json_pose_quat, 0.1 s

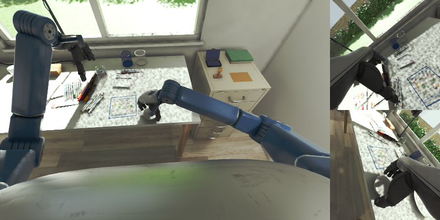R 614 50 40, 0 0 -100, 70 71 0, 102, tips 21 4 177, 30 128 178, 6 127 178, -18 128 173, -40 130 154. L 758 347 269, 0 0 -100, -100 0 0, 136, tips 21 15 175, 30 -148 177, 6 -149 178, -18 -150 173, -40 -147 146. Camera 131 -4 727, 59 -4 -81, -7 -100 0
{"right": {"position": [0.614, 0.050, 0.040], "rotation": [0.000, -0.378, -0.926, -0.001], "gripper": 0.102, "thumb": [0.021, 0.004, 0.177], "index": [0.030, 0.128, 0.178], "middle": [0.006, 0.127, 0.178], "ring": [-0.018, 0.128, 0.173], "little": [-0.040, 0.130, 0.154]}, "left": {"position": [0.758, 0.347, 0.269], "rotation": [0.001, 0.707, -0.707, -0.001], "gripper": 0.136, "thumb": [0.021, 0.015, 0.175], "index": [0.030, -0.148, 0.177], "middle": [0.006, -0.149, 0.178], "ring": [-0.018, -0.150, 0.173], "little": [-0.040, -0.147, 0.146]}}

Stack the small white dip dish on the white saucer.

{"right": {"position": [0.614, 0.049, 0.034], "rotation": [-0.001, -0.379, -0.925, -0.002], "gripper": 0.097, "thumb": [0.021, 0.011, 0.177], "index": [0.030, 0.125, 0.178], "middle": [0.006, 0.125, 0.178], "ring": [-0.018, 0.127, 0.173]}, "left": {"rotation": [0.000, 0.707, -0.707, -0.001]}}
